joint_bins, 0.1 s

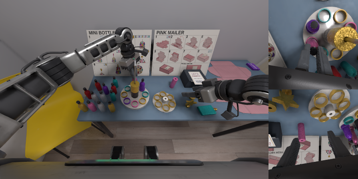R joints 103 94 -121 140 -123 45 -150, 365 -267 144, 55 28 -79, -45 89 0, 61. L joints 72 10 -70 67 -99 92 -70, 497 -2 124, -14 -22 -96, -84 55 -1, 15. Torso joints 384. Base. Head 0 53. Camera 114 0 490, 61 0 -80, 0 -100 0

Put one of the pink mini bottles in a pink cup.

128 128 128 128 128 128 128 141 127 128 127 127 127 127 127 20 128 128 128 128 128 128
